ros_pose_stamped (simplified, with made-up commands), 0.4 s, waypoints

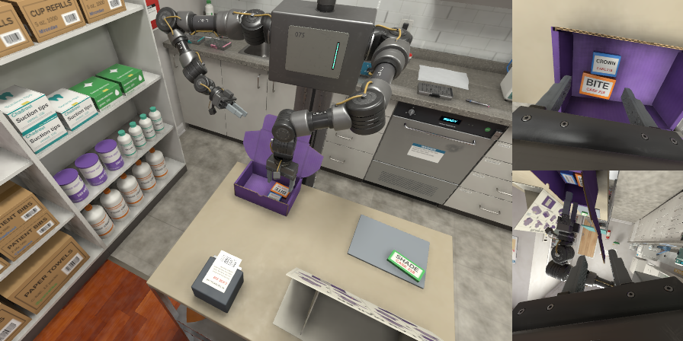R 284 -238 239, 26 92 -31, -90 10 -43, 35. L 468 -5 88, 1 0 -100, -19 -98 0, 82. Base. Camera 1163 141 895, -65 -23 -72, -34 94 1
right_pose: {position: {x: 0.2841, y: -0.2381, z: 0.2394}, orientation: {x: -0.626, y: 0.512, z: 0.236, w: 0.539}}
right_gripper: {position: 0.0352}
left_pose: {position: {x: 0.4676, y: -0.0053, z: 0.0884}, orientation: {x: -0.995, y: 0.097, z: -0.002, w: 0.001}}
left_gripper: {position: 0.0821}
base: {forward: 0.0000, left: 0.0000, turn_left: 0.000}

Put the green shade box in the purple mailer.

right_pose: {position: {x: 0.2844, y: -0.2376, z: 0.2394}, orientation: {x: -0.626, y: 0.512, z: 0.236, w: 0.538}}
left_pose: {position: {x: 0.4984, y: 0.0725, z: 0.1175}, orientation: {x: -0.998, y: -0.047, z: -0.026, w: 0.016}}
